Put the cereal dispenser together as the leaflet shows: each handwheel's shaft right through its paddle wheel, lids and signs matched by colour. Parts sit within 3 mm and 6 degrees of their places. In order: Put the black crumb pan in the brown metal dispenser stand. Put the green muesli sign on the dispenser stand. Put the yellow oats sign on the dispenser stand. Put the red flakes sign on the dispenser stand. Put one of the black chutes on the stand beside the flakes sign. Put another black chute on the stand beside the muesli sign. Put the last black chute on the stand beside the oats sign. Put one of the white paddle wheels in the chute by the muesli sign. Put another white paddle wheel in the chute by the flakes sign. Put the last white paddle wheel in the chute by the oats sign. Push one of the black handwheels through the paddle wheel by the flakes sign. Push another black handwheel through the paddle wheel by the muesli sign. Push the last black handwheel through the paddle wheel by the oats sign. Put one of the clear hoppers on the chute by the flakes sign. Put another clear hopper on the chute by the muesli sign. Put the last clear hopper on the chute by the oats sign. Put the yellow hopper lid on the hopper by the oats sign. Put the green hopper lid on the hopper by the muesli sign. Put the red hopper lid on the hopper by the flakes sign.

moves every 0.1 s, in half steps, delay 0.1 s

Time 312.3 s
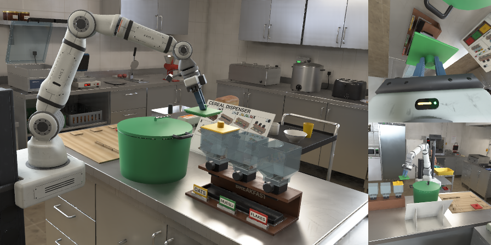C514 R526572602540592493520498598025e415503602

R617508410
R611516416500504498500
R604522425500504498500
R585530441498506498500
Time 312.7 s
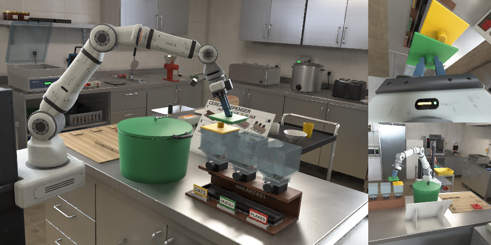C514 R549574584540591492523498597025e436516595

R567532456
R542532474
R523526486498502498500
R508518495
